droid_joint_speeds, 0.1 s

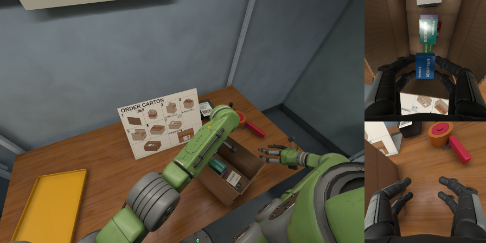R joints 67 -14 58 53 88 -120 63, 406 -492 114, 66 33 -68, 22 -94 -25, 56, tips 18 -36 146, 18 36 147, -18 36 147, -18 -36 147. L joints -51 13 71 16 32 -115 33, 442 -213 174, 15 -2 -99, -56 82 -11, 36, tips 18 26 147, 18 -26 146, -18 -26 146, -18 26 147. Torso joints 720. Base. Camera 107 -17 803, 63 -11 -77, -18 -98 0

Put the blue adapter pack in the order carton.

[0.01, 0.00, 0.00, 0.00, 0.01, -0.01, 0.00, 0.56, 0.000, 0.000, 0.000, 0.000, 0.000, 0.000, 0.000, 0.000, 0.000, 0.000, 0.000, 0.000, 0.11, 0.53, -0.93, -0.22, -0.04, 0.49, -0.35, 0.83, 0.000, 0.000, 0.000, 0.000, 0.000, 0.000, 0.000, 0.000, 0.000, 0.000, 0.000, 0.000, 0.000, 0.000, 0.000, 0.00]
